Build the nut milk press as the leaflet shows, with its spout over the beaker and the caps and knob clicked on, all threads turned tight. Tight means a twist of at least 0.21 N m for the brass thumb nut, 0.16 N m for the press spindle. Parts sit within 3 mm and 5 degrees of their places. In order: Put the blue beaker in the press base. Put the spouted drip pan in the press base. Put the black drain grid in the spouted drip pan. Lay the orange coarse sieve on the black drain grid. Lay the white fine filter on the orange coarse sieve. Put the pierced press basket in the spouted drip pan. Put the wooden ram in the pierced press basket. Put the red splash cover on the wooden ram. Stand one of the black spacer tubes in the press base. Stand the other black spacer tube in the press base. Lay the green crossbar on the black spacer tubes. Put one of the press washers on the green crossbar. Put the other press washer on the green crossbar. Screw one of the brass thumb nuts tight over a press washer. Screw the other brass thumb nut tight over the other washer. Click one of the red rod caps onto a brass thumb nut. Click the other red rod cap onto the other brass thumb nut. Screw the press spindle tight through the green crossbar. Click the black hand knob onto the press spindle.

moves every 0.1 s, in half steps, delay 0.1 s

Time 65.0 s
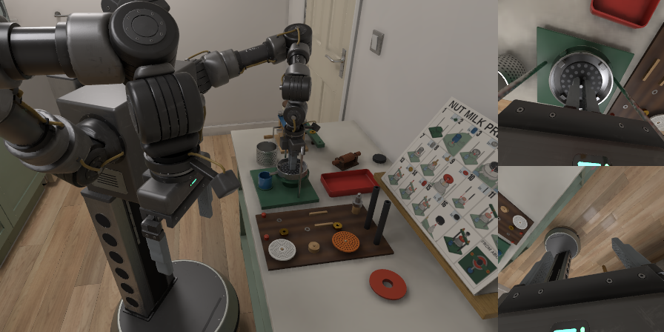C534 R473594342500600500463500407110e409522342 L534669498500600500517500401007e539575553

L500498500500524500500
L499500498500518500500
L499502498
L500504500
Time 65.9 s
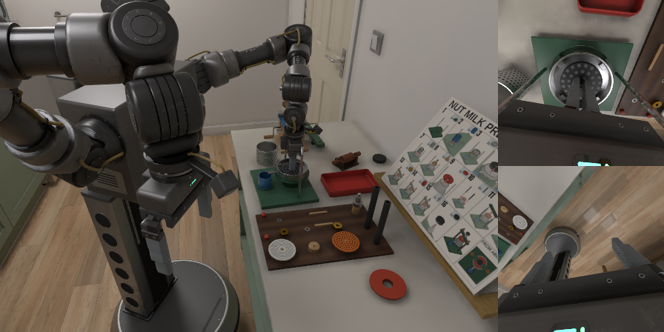C534 R473594341500600500463500407110e409522342 L534670498500600500501500400007e540576553

hold
hold
hold
L500474500
L504446498500502500500
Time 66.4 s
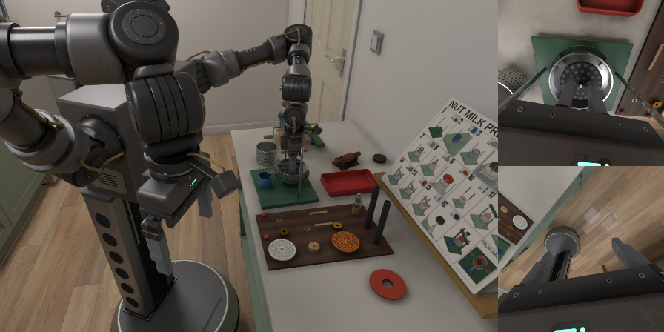C534 R473594342500600500463500407110e409522342 L534670498500600500501500400024e540576553

L525420488500510500500
L547410477500520500506e482430491
L566404466500526500500e482424477
L571410459500528500514e483426461
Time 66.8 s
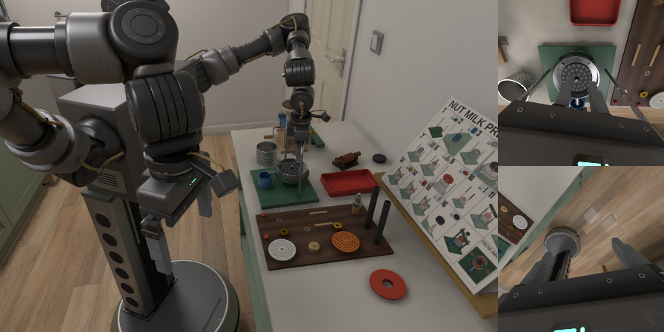C534 R473593342500600500463500407110e409522342 L540654496500600500493500400030e537567553

L570434437500528500500e495448434
L565462415500530500514e505468409
L552498397500536500500e515494388
L540526390500542500511e517512383
